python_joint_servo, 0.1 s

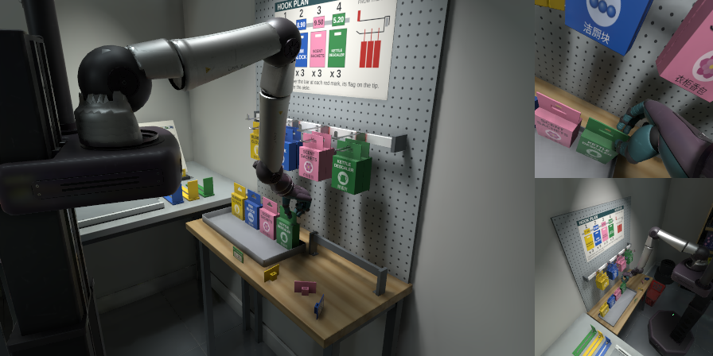R joints -14 78 18 93 11 -35 -11, 538 290 136, 6 23 -97, 97 22 11, 15, tips 15 32 124, 24 62 125, 6 62 125, -10 41 66, -21 38 59. Torso joints 913. Base. Camera 84 -668 606, 34 89 -31, 93 -35 0
arm.servo_j([-0.240, 1.362, 0.320, 1.617, 0.192, -0.613, -0.186])
arm.gripper.move(0.015)
arm.move_thumb(0.015, 0.032, 0.124)
arm.move_index(0.024, 0.062, 0.125)
arm.move_middle(0.006, 0.062, 0.125)
arm.move_ring(-0.010, 0.041, 0.066)
arm.move_little(-0.021, 0.038, 0.059)
torso.move(0.913)
base.move(0.000, 0.000, 0.000)

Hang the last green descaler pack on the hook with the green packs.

arm.servo_j([-0.240, 1.363, 0.320, 1.615, 0.192, -0.609, -0.187])
arm.gripper.move(0.014)
arm.move_thumb(0.015, 0.034, 0.124)
arm.move_index(0.024, 0.060, 0.125)
arm.move_middle(0.006, 0.060, 0.125)
arm.move_little(-0.021, 0.039, 0.059)
